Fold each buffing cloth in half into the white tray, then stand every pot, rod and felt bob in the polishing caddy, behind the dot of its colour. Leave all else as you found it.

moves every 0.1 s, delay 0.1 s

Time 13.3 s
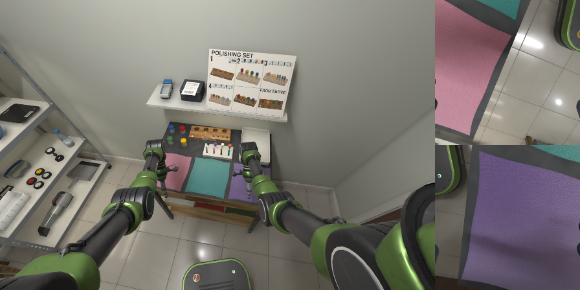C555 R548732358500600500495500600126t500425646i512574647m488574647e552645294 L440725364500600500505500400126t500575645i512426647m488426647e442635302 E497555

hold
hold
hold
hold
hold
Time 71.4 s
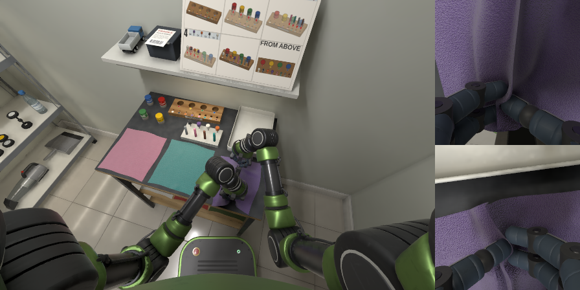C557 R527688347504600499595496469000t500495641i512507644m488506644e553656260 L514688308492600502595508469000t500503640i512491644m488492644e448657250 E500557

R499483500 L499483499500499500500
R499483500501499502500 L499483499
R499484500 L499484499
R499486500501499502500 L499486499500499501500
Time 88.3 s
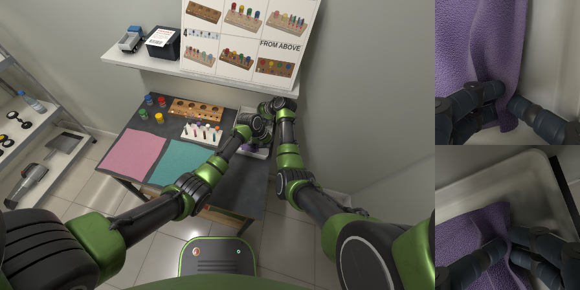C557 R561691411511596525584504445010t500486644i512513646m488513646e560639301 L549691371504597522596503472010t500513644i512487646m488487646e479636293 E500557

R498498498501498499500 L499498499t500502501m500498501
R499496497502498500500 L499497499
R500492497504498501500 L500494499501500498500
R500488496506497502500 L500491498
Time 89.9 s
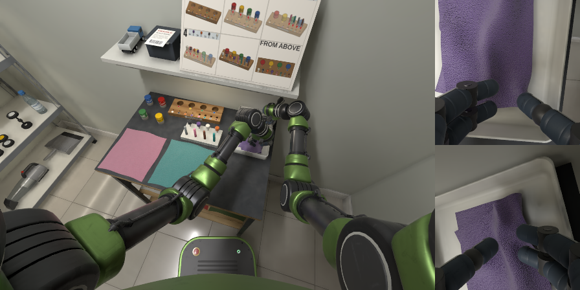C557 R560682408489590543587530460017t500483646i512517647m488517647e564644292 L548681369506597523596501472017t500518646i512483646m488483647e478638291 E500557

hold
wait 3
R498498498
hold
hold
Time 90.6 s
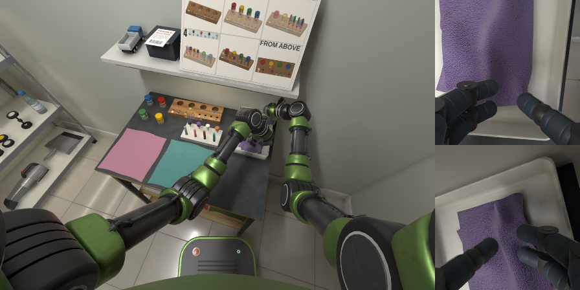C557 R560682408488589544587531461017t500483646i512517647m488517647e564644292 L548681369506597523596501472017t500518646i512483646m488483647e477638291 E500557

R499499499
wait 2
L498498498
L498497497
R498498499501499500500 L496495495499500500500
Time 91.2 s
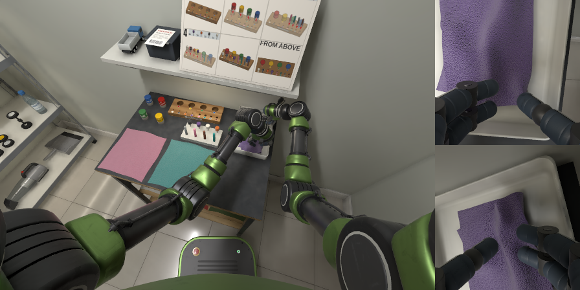C557 R560682408488589544587531461017t500483646i512517647m488517647e564644292 L548681368506597523596501472017t500518646i512483646m488483647e477638291 E500557

R498497500 L495493492498500500500
R497497500502499500500 L493490489497500500500
R496497501502498500500 L491489486497500501500
R494497501503498500500 L490489483497500501500
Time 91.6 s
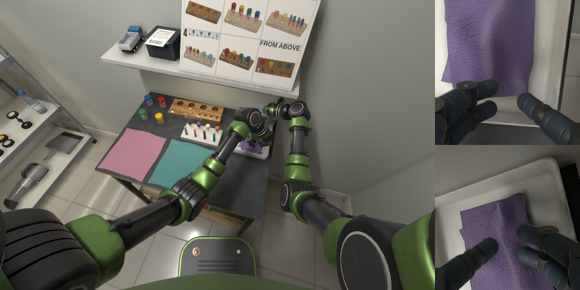C557 R560681408487588545587532463017t500483646i512517647m488517647e564644292 L546678365506598521596500472017t500518646i512483646m488483647e476639290 E500557

R494497502503498500500 L490490481497500501500t500504500i500496501m500496500
R493498502503499500500 L489492480497500501500t500512500i500488501m500488500
R492498503503499500500 L489495479497500501500t500514500i500486500m500486500
R491498503504499500500 L488497479497500501500
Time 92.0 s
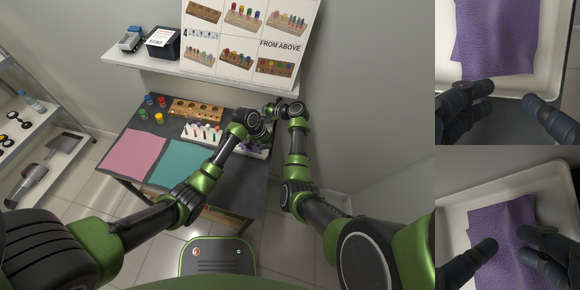C557 R558681410486587548588533465017t500483646i512517647m488517647e564644292 L543675359505598517596500472036t500527646i512474647m488474647e474642286 E500557

R491499503504499500500 L488499477497500501500
R490499504505500500500 L488499476497500501500
R488500505506500499500 L487500475496500501500
R486500506506500499500 L487499474
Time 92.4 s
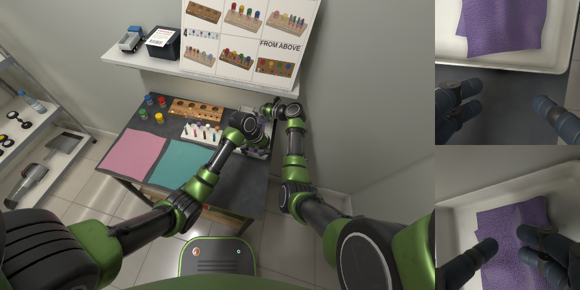C557 R554681411486584552588535468017t500483646i512517647m488517647e563645291 L539675351504599514596500472046t500532646i512469647m488469647e471645282 E500557

R483501507507500499500 L486500474497500501500
R481502508508500499500 L487500472497500501500
R480503509508500499500 L486501472497500501500
R480504509508501498500 L486501470497500501500
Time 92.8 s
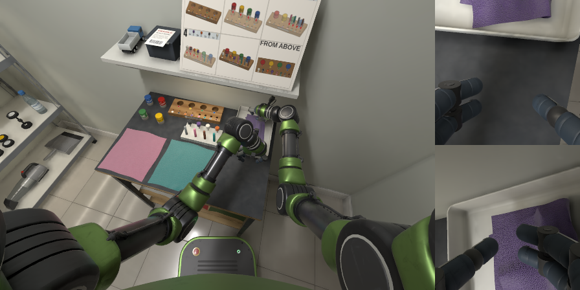C557 R549681415487579559589536471017t500483646i512517647m488517647e560645290 L535675342503599510596500472046t500532646i512469647m488469647e467649276 E500557

R480504509508501498500 L486501470497500501500
R482504508507501499500 L485501468497500502500
R484504507506500499500 L485502467497500502500
R488505505504500499500 L485503467497500501500
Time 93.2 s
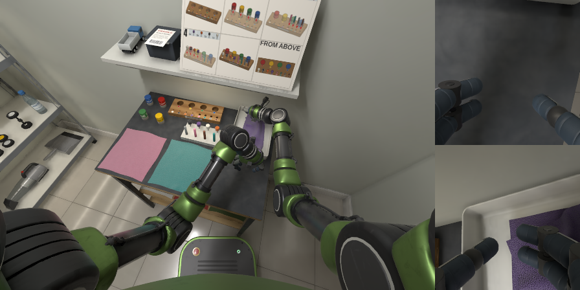C557 R543683418489575566589537473017t500483646i512517647m488517647e558645290 L530676331501600507596501472046t500532646i512469647m488469647e463652269 E500557

R491504503503500499500 L485503466497500501500
R494506501 L484504465497500501500
R495506500501500500500 L484504464
R496508500 L483505463497500501500
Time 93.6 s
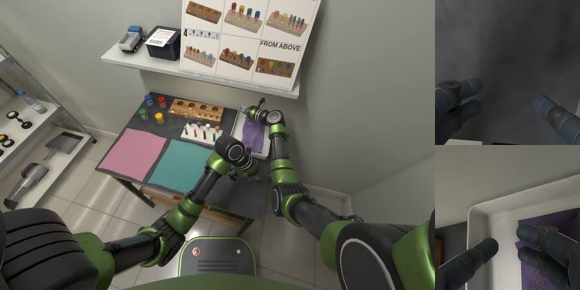C557 R540685419489573567589537474017t500483646i512517647m488517647e557645291 L525677320500600504596501472046t500532646i512469647m488469647e457655261 E500557

R497508500 L484505463
R498508500 L485505467498500502500
R499507499 L488505472498500502500
R500505499 L491504479
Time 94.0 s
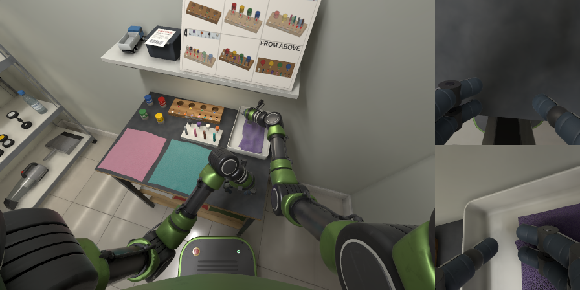C557 R540688420489573568589537474017t500483646i512517647m488517647e557645291 L520679308498600502596502472046t500532646i512469647m488469647e451656253 E500557

R500503499 L494503486
hold
hold
hold
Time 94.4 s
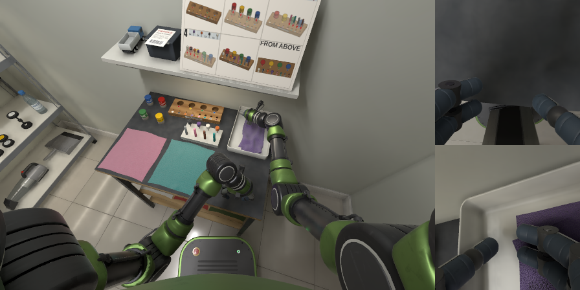C557 R540689420489573568589537474016t500483646i512517647m488516646e557645291 L518680305498600501596502472046t500532646i512469647m488469647e449657251 E500557

L499499499
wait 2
R500500501m500502501
R500500502 L500500499
R501500504
R502500505
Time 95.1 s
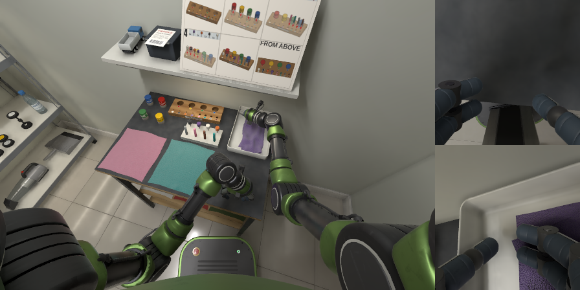C557 R540689420489573568589537474016t500483646i512517647m488515646e557644292 L518680305498600501596502472046t500532646i512469647m488469647e449657251 E500557

R503500506
R502500505m500504502
R501500503
hold
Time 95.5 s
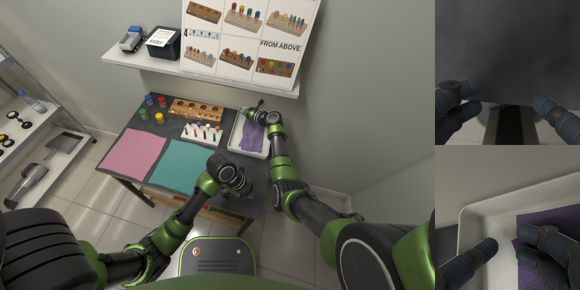C557 R541689422489573568589537474016t500483646i512517647m488515646e558643294 L518680305498600501596502472046t500532646i512469647m488469647e449657250 E500557

R500500500m500505502
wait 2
R500499500m500506502
R500497499
R500494499
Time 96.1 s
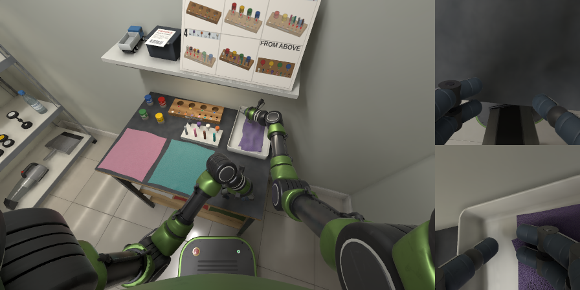C557 R541689423489573567589537474017t500483646i512517647m488516647e558643295 L518680305498600501596502472046t500532646i512469647m488469647e449657251 E500557

R500491498
R501487497m500504500
R501485496m500499499
R501484492m500497499
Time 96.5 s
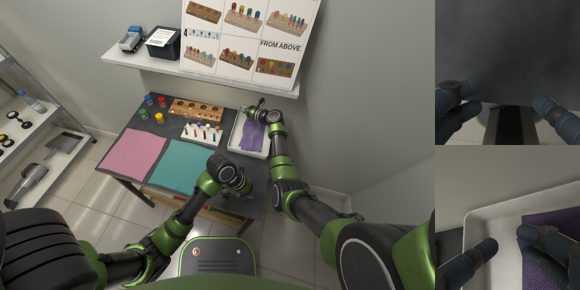C557 R541685422489573568589537474019t500483646i512517647m488520648e558644293 L518680305498600501596502472046t500532646i512469647m488469647e449657250 E500557

R501484488498499500500t500495500i500504500m500501499
R501485481496498500500t500487500i500512500m500510499
R500484474494498500500t500486500i500513500m500512499
R499486466492497500500i500510500
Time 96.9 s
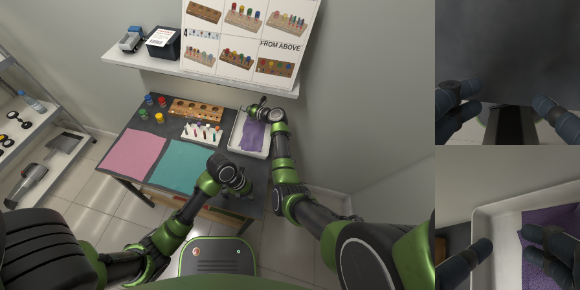C557 R542681416488575565589536474037t500472646i512526647m488526647e558646289 L518680305498600501596502472046t500532646i512469647m488469647e449657250 E500557

R498486461491496500500m500505500
R498488458490496500500
R497489457489496500500
R497492458489497500500
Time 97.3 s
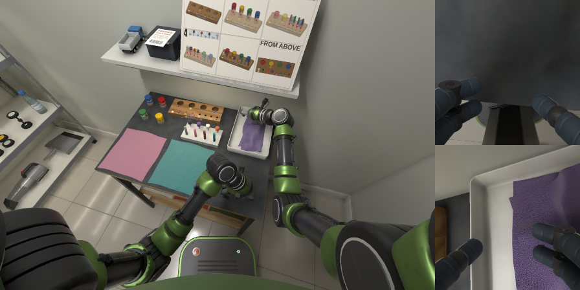C557 R541677404486581557590534474046t500468646i512531647m488531646e558649284 L518680305498600501596502472046t500532646i512469647m488469647e449657250 E500557

R496495459488497499500
R496497461487497498500
R496498463486497497500
R495499463485497495500
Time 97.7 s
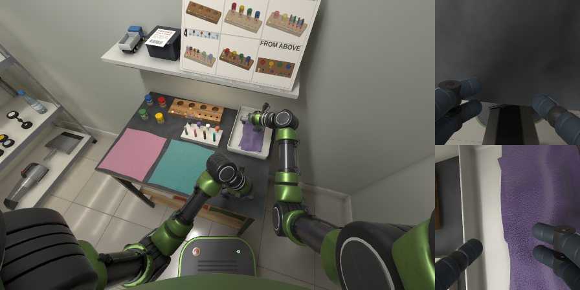C557 R540675390485589544592529473046t500468646i512531647m488531646e557651278 L518680305498600501596502472046t500532646i512469647m488469647e449657251 E500557

R495500464485497494500
R494500464484497493500
R494501464484497493500
R494501464485498493500
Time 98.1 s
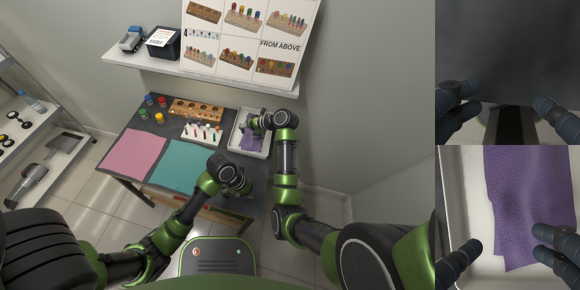C557 R538676376491596525595516472046t500468646i512531647m488531646e556652275 L518680305498600501596502472046t500532646i512469647m488469647e449657251 E500557

R493501464487498494500
R493502465489499495500
R493502466491500497500
R493503467492500497500
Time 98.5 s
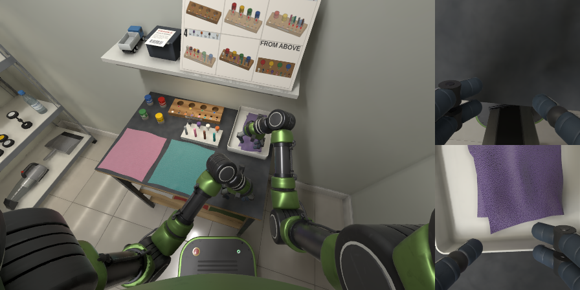C557 R536677364497599511596506472046t500468646i512531647m488531646e555653272 L518680305498600501596502472046t500532646i512469647m488469647e449657251 E500557

R492504467492501498500
R492505468493501498500
R493506469494502498500
R494505473
